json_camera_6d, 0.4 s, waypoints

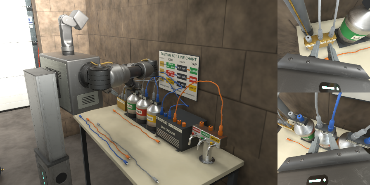R 2 -4 1712, 42 42 80, 88 0 -47, 31. L -204 15 2031, 74 55 38, 15 42 -90, 27. Base. Camera 785, -2 -95 -30
{"right": {"position": [0.002, -0.004, 1.712], "rotation": [0.197, -0.907, 0.371, 0.885, 0.001, -0.466], "gripper": 0.031}, "left": {"position": [-0.204, 0.015, 2.031], "rotation": [0.654, -0.722, -0.226, 0.149, 0.416, -0.897], "gripper": 0.027}, "base": [0.000, 0.000, 0.000]}

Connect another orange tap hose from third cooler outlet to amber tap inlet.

{"right": {"position": [-0.007, 0.055, 1.644], "rotation": [0.021, -0.742, 0.670, 0.943, -0.207, -0.259], "gripper": 0.030}, "left": {"position": [-0.231, 0.041, 2.004], "rotation": [0.818, -0.414, -0.400, -0.131, 0.543, -0.829], "gripper": 0.030}, "base": [0.000, 0.000, 0.000]}
